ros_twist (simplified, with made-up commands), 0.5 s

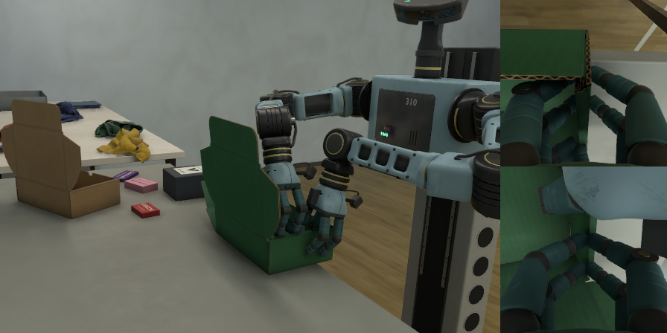R 495 118 866, 3 37 -93, -11 92 37, 0, tips 18 -3 130, 19 10 129, -19 8 131, -19 -5 130. L 429 125 819, 28 1 -96, -9 100 -2, 4, tips 19 11 131, 19 -10 131, -19 -10 131, -19 11 130. Base. Camera 914 884 1210, -39 -89 -24, -92 40 2

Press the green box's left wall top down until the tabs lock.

right_twist: {linear: {x: 0.000, y: 0.000, z: 0.000}, angular: {x: 0.00, y: 0.00, z: 0.00}}
right_gripper: {position: 0.000}
right_thumb: {thumb_x: 0.000, thumb_y: 0.000, thumb_z: 0.000}
right_index: {index_x: 0.000, index_y: 0.002, index_z: -0.001}
right_middle: {middle_x: 0.000, middle_y: 0.000, middle_z: 0.000}
right_ring: {ring_x: 0.000, ring_y: 0.000, ring_z: 0.000}
left_twist: {linear: {x: 0.000, y: 0.000, z: -0.002}, angular: {x: 0.00, y: 0.00, z: 0.00}}
left_gripper: {position: 0.026}
left_thumb: {thumb_x: 0.000, thumb_y: 0.040, thumb_z: 0.007}
left_index: {index_x: 0.000, index_y: -0.048, index_z: 0.011}
left_middle: {middle_x: 0.000, middle_y: -0.050, middle_z: 0.012}
left_ring: {ring_x: 0.000, ring_y: 0.044, ring_z: 0.010}
cmd_vel: {linear: {x: 0.000, y: 0.000}, angular: {z: 0.000}}
